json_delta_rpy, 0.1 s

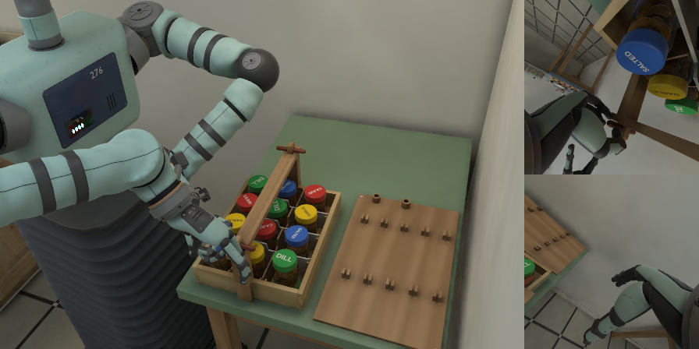R 508 -171 1069, -1 0 -100, 100 0 -1, 81, tips 13 -10 103, 18 89 104, 3 90 105. L 441 -64 978, 100 9 3, -9 86 50, 10, tips 14 -23 91, 15 -55 92, 6 -37 62. Base. Camera 860 -534 1624, -45 65 -62, 86 51 -9

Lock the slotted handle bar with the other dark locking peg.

{"left": {"position": {"x": -5.8, "y": -1.4, "z": 0.7}}}
